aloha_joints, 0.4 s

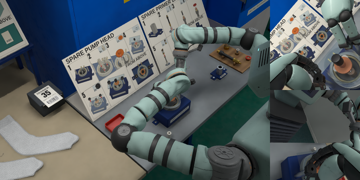R joints 87 47 -61 84 154 -102 -37, 478 -69 133, 0 0 -100, -56 83 0, 20, tips 12 23 104, 20 55 105, 5 57 105. L joints 88 48 -63 120 93 -111 119, 478 51 132, 0 -1 -100, -100 9 0, 20, tips 13 -24 104, 21 -55 105, 5 -57 105. Torso joints 228. Base. Camera -151 780 1160, 51 -48 -71, -70 -71 -3
[1.535, 0.837, -1.107, 2.092, 1.615, -1.941, 2.083, 0.25, 0.013, -0.024, 0.104, 0.021, -0.055, 0.105, 0.005, -0.057, 0.105, 1.515, 0.816, -1.069, 1.469, 2.683, -1.776, -0.646, 0.25, 0.012, 0.023, 0.104, 0.020, 0.055, 0.105, 0.005, 0.057, 0.105, 0.228, 0.000, 0.000, 0.000]

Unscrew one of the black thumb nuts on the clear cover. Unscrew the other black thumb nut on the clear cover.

[1.466, 0.853, -1.023, 2.104, 1.581, -1.878, 1.867, 0.33, 0.012, -0.020, 0.104, 0.021, -0.058, 0.105, 0.005, -0.061, 0.105, 1.500, 0.864, -1.057, 1.552, 2.586, -1.646, -0.544, 0.33, 0.013, 0.019, 0.104, 0.021, 0.059, 0.105, 0.005, 0.061, 0.105, 0.226, 0.000, 0.000, 0.000]
